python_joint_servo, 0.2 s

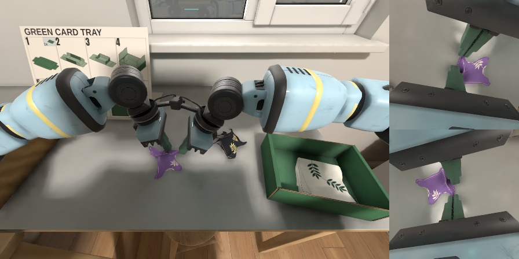R joints 131 24 -97 101 99 -56 -15, 507 33 796, 2 48 -88, 100 0 3, 2. L joints 118 33 -78 103 90 -85 -20, 518 83 795, 0 -26 -97, -100 -1 0, 0. Torso joints 252. Base. Head 0 46. Camera 241 0 1153, 70 0 -72, 0 -100 0
right.servo_j([2.284, 0.411, -1.695, 1.770, 1.721, -0.976, -0.257])
right.gripper.move(0.002)
left.servo_j([2.056, 0.580, -1.356, 1.805, 1.574, -1.485, -0.355])
left.gripper.move(0.000)
torso.move(0.252)
base.move(0.000, 0.000, 0.000)
head.move(-0.001, 0.799)

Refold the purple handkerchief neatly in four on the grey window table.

right.servo_j([2.282, 0.410, -1.695, 1.766, 1.722, -0.977, -0.261])
right.gripper.move(0.001)
left.servo_j([2.041, 0.580, -1.363, 1.800, 1.561, -1.474, -0.362])
